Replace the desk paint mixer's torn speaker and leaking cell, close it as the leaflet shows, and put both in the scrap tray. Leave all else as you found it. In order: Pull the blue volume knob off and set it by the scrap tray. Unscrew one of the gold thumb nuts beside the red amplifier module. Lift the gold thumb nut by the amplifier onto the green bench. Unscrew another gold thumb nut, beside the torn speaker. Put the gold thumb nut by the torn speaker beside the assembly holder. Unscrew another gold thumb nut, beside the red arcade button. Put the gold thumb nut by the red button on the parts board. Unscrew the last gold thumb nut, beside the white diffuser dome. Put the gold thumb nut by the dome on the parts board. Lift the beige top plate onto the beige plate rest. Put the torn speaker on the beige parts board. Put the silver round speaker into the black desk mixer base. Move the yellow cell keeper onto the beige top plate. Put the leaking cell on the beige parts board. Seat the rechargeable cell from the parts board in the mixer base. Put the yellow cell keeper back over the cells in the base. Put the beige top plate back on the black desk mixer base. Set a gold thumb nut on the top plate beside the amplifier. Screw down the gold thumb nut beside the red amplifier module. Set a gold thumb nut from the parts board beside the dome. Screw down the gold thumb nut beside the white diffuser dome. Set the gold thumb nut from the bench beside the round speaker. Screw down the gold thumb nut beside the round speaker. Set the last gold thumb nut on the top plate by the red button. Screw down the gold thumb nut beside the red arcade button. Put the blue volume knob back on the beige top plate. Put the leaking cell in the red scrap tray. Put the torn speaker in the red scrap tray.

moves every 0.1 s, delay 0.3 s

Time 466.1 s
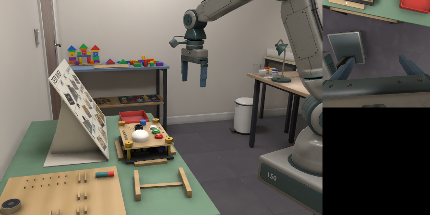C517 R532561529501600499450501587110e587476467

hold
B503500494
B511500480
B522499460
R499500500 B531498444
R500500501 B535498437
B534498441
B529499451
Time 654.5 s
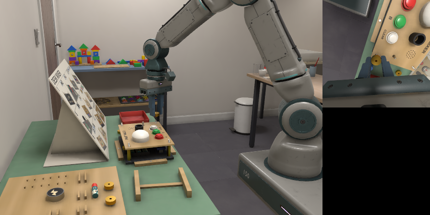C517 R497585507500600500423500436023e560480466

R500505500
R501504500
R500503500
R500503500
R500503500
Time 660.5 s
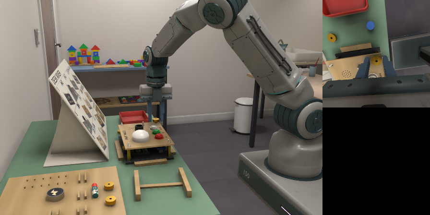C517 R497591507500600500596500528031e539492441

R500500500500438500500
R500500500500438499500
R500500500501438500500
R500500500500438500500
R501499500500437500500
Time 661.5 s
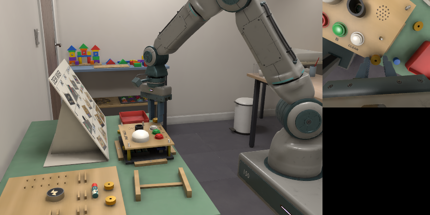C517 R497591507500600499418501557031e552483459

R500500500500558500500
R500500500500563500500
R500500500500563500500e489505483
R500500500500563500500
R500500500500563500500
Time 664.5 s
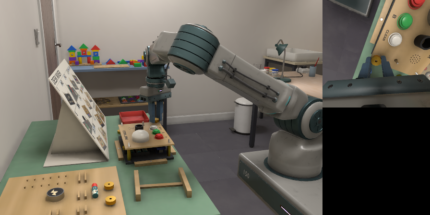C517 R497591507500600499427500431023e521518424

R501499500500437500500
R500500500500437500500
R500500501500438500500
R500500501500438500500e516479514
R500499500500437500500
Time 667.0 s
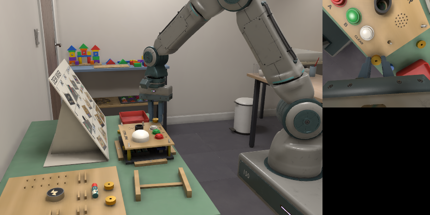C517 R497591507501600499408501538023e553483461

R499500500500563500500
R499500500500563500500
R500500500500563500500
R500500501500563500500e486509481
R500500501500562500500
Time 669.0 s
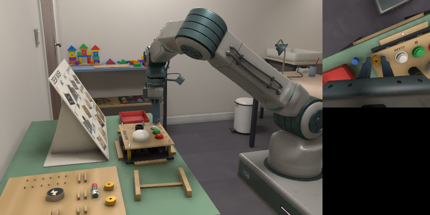C517 R497591507500600499484499401023e525509428

R500500499500515500500
hold
hold
R499500499500474500510
R499500499500449500508e510481505
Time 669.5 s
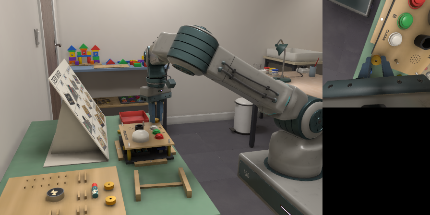C517 R497591508500600499425500433023e520518424

R500499500500438500500
R501500501500438500500
R501500501500437500500e515476511
R501500500500437500500
R500500500500438500500
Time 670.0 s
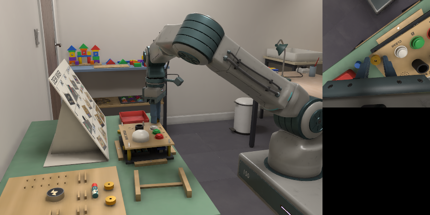C517 R497591507501600499484500401031e524512426

R500499500500438500500e516478515
R500499500500437500500
R500500500500437500500
R500500501500438500500e516482518
R500499501500438500500
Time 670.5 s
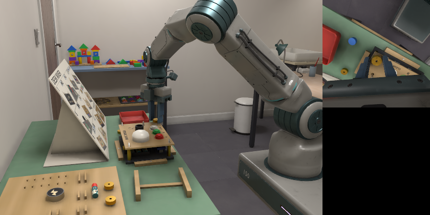C517 R497591507501600500582499443031e532500434

R500499500500438500500
R500499500500438500500e515487518
R500500500500437500500
R500500500500437500500
R501500500500438500500
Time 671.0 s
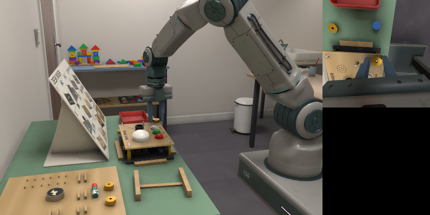C517 R497591507500600499587500549031e540490444

R500500500500438500500e511493515
R499500500500438500500
R500500500500438500500
R500499500500438500500
R500500500500437500500
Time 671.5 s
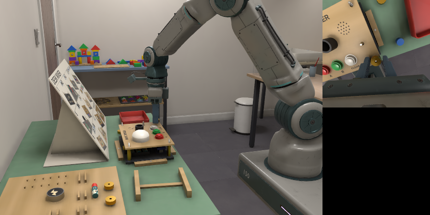C517 R497591507500600499493501600031e547485453

R500500500500437500500e508496512
R501500500500446500469
R500500500500488500500
R499500500500533500500
R499500500500557500500
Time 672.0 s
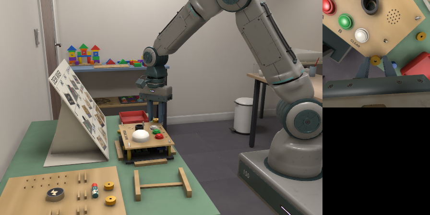C517 R497591507501600499407501538029e552483461

R500500500500563500500e490504484
R500500500500564500500
R500500500500564500500
R500500500500563500500
R500500500500563500500e487508482
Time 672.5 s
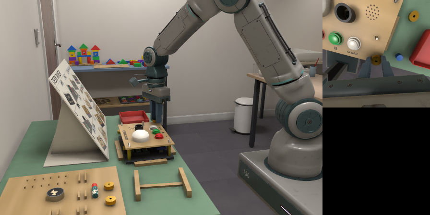C517 R497591507501600499450501587023e550483458

R500500500500563500500
R500500500500563500500
R500500500500562500500
R500500500500562500500e484514480
R500500500500562500500
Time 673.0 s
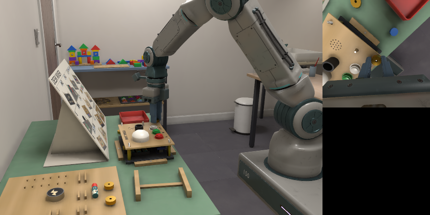C517 R497591507500600499557500582023e544487449

R500500501500563500500
R500500500500563500500e483518480
R500500500501562500500
R500500500501562500500
R500500500500562500500e483523483
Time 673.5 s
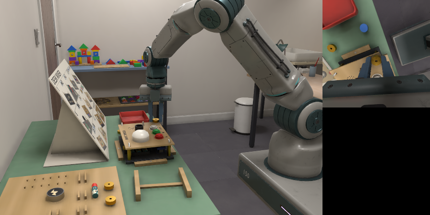C517 R497591507500600499599500484023e537494440

R500500500500563500500
R500500500500563500500
R500500500500562500500
R500500500500562500500e485525488
R500500500500563499500
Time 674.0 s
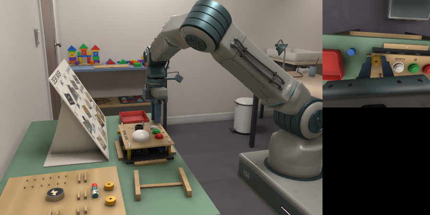C517 R497591507500600499528499404023e528505430

R500500499500559499500
R500500499500537500500
R500500499500514500500e496508497
hold
R500500499500500500500
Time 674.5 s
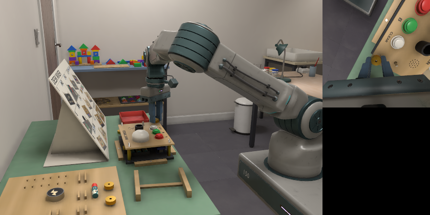C517 R497591508501600499429500429023e521517425

R500500499500496500510
R500500499500475500508
R500500500500452500500
R501500501500440500500e512477509
R501499501500437500500
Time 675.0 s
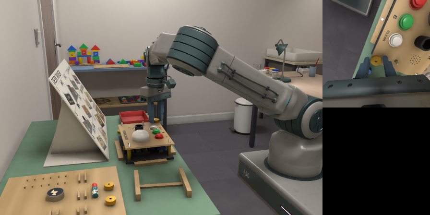C517 R497592507500600499429500429033e520519424

R500500500500437500500
R500499501500437500500e515477513
R500500500500438500500
R500500500500438500500
R501499500500438500500
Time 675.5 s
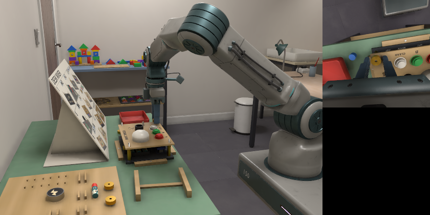C517 R497592507500600499529499404031e527507429

R501499501500437500500e516481516
R500500500500437500500
R500500500500438500500
R500499500500438500500
R500500500500438500500e515487517
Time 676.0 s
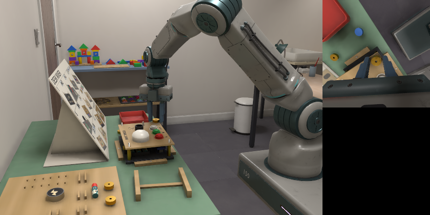C517 R497591508501600500599499484031e535496437

R500500500500438500500
R500500500500438500500
R500499501500437500500
R500500500500437500500e511492516
R500500500500438500500
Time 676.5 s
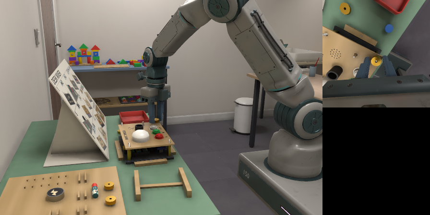C517 R497592507501600499557500582031e543488447

R500500500500438500500
R500499500500438500500
R500500500500438500500
R500500500500437500500e509497511
R500500501500445500469
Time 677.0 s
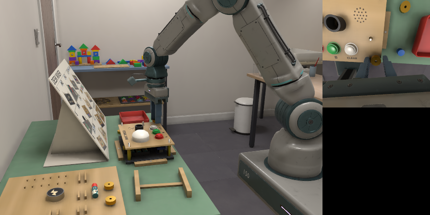C517 R497591507501600499461501592031e549484456

R500500500500487500500
R500500500500533501500
R500500500500558501500
R500500500500563500500
R500500500500563500500e488505483
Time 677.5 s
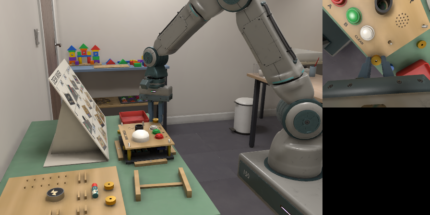C517 R497592508501600499407501538023e553483462

R499500500500563500500
R499500500500563500500
R500500500500563500500
R500500500500562500500e487509482
R500500501500562500500
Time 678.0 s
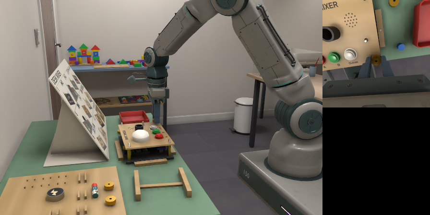C517 R497592507500600499494501600023e548485454

R500500501500563500500
R500500501500563500500e484513480
R501500501500562500500
R501499501500562500500
R501500501500563500500e483519480
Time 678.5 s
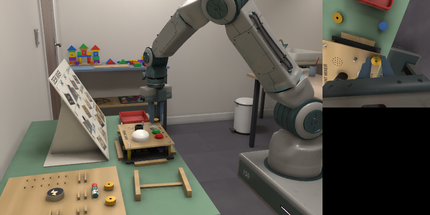C517 R497592507500600500587500549023e542489445

R500500500500563500500
R500499500500562499500
R500499500500562499500
R500500500500563499500e483524483
R501500500500560500500
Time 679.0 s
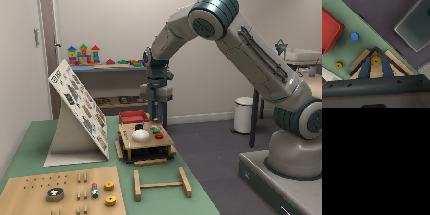C517 R497592508500600499582500443023e533498436

R500499500500490500500
hold
hold
hold
hold
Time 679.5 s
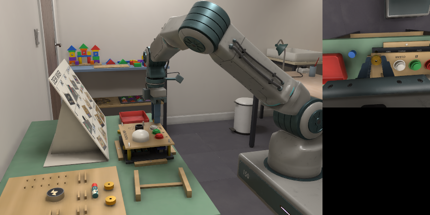C517 R497592508501600500543499410024e527506430

R500500500500499500513
hold
hold
hold
R500498500500497500500
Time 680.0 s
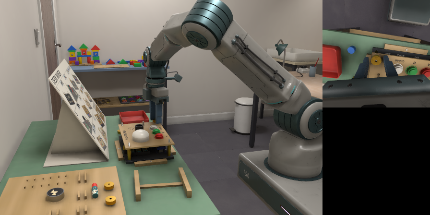C517 R497592508500600499547499412035e529503432

R500490498500484500500
R499481494500471500500
R496477479500464500500e523479492
R491478462500462500500e528479482
R487483446500459500500e532479477
R486488439500456500500e533480478
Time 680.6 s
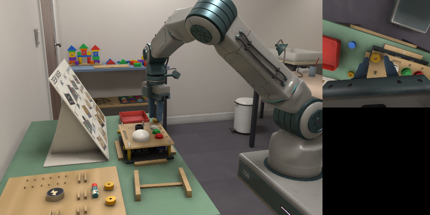C517 R497588507500600499565499424036e533499432

R485494435500455500500
R484497434500454500500
R484499434500454500500
R485501435499454500500
R485503434499455500500
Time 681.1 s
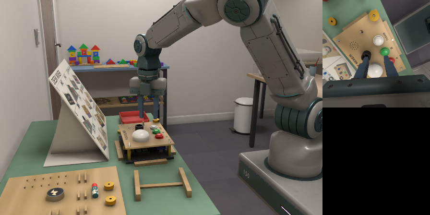C517 R491580480500600500599500489036e549489422

R485505435500455500500e508501489
R484507435500454500500e503504487
R484509435500454500500e499506487
R485512436500454500500e495508488
R486516437500454500500e492511487
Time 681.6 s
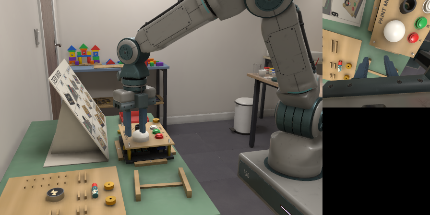C517 R483581446500600500575500566036e558485417

R486522440499455500500e488515486
R487526446499458500500
R491529462499465500500
R495527478500474501500
R498517492500486501500
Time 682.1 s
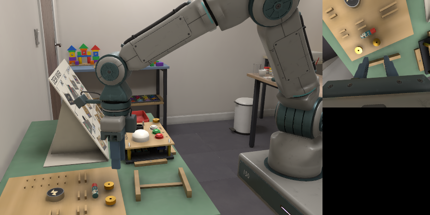C517 R476588413501600500501500600036e555491410

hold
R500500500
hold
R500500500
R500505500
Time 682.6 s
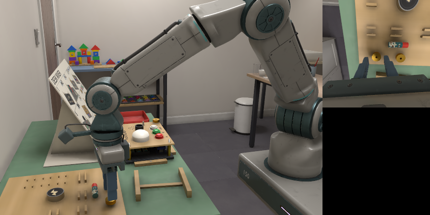C517 R474599401501600500463500593036e550496407

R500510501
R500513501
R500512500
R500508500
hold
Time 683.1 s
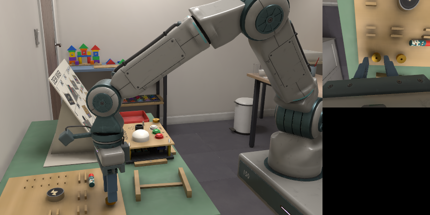C517 R474601401500600500463500593036e549497406

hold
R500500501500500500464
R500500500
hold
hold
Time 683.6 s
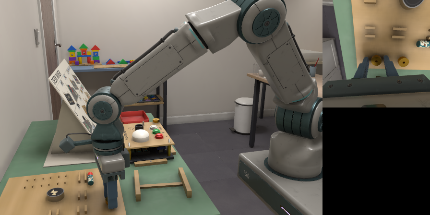C517 R474604402500600500463500593036e548498406

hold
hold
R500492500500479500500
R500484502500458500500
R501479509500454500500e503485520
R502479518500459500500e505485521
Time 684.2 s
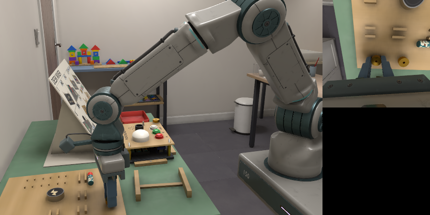C517 R474604401500600500461500592023e548498406

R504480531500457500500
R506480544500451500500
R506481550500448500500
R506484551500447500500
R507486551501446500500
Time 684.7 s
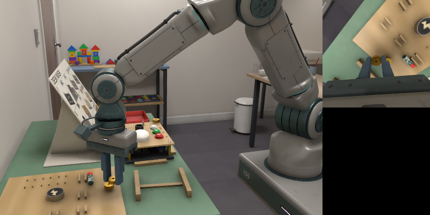C517 R475594411500600500406500535023e550491417

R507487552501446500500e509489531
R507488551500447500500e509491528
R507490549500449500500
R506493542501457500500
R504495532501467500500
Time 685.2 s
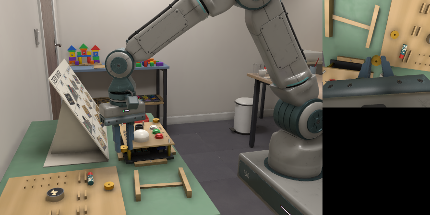C517 R478586437500600500418500443023e553483436

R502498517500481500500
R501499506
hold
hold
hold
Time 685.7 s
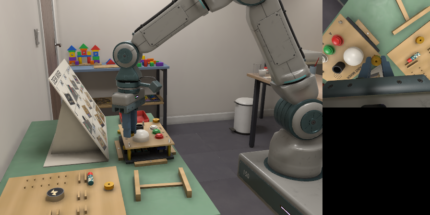C517 R480583454500600499463499407023e556480447

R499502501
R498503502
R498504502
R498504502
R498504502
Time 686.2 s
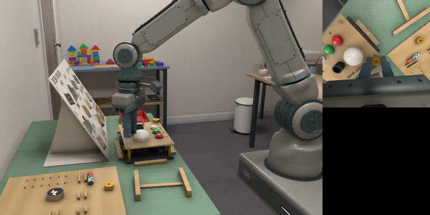C517 R480584454500600499463499407023e556480447

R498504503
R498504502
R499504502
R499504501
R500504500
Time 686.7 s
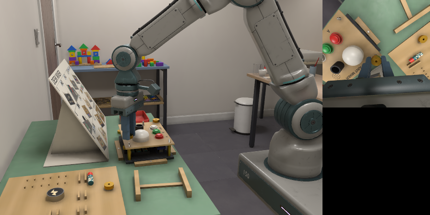C517 R479586455500600499463499407023e554481447

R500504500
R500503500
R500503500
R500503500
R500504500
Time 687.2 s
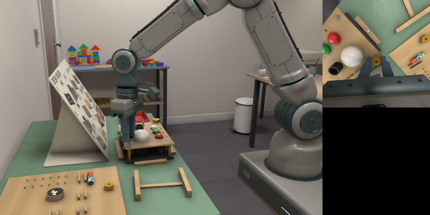C517 R478588455500600499463499407023e553482447

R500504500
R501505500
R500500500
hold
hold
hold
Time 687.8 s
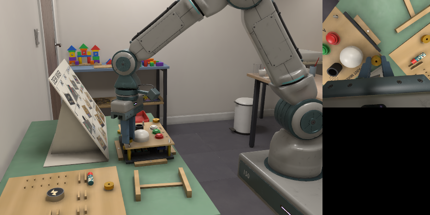C517 R478589455500600499462499407023e552482448

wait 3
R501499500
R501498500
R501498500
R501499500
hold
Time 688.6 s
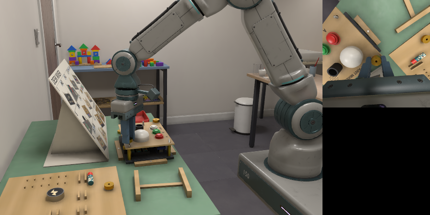C517 R478589455500600499463499407023e552482448

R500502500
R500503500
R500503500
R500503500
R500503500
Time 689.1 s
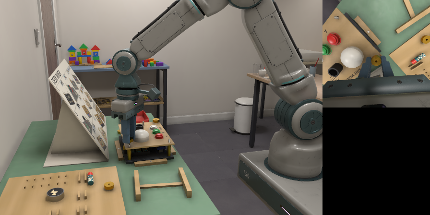C517 R479589455500600499463499407023e552482448

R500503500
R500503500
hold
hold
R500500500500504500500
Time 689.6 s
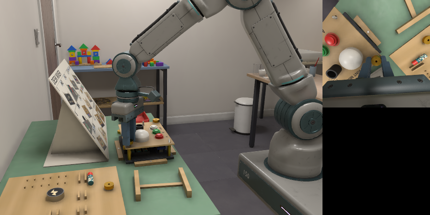C517 R479590455500600499463499407023e552483448

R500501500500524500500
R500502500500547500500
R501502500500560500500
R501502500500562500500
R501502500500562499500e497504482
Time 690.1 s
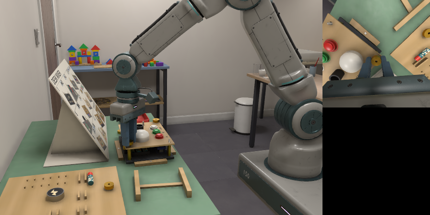C517 R479591455500600499443500418023e551483447

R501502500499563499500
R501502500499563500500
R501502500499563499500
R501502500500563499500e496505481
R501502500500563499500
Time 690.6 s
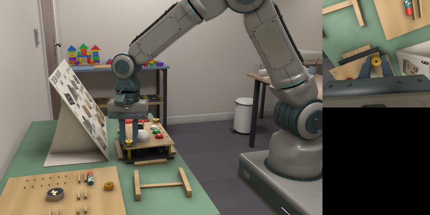C517 R479591455500600499401500515023e551484439

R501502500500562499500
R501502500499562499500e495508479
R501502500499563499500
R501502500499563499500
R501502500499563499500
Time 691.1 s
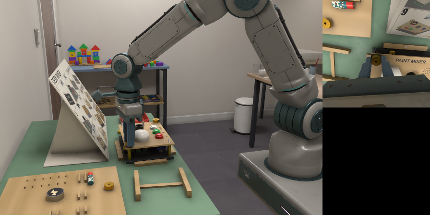C517 R479591455500600499469501595023e550486431

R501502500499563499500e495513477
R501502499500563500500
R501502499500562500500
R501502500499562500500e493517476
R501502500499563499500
